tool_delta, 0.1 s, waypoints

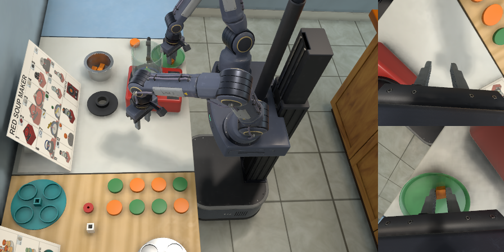R 34 1283 1199, 0 100 0, -66 0 -75, 20. L -68 1155 763, 0 100 0, -66 0 -75, 38. Base. Camera 2168, 7 83 55, 100 -9 0

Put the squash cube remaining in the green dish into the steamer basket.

R478513451500500500481 L500500500500500500500 B501501500
